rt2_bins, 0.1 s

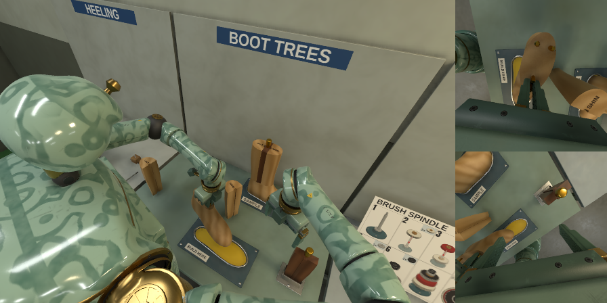R 407 -254 321, 1 1 -100, -21 -98 -1, 110. L 357 22 204, 0 11 -99, 100 -1 0, 7. Base. Camera 49 -352 917, 54 51 -67, 70 -71 3

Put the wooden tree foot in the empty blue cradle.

0 128 128 128 128 128 128 0 123 114 124 130 128 140 255 128 128 128
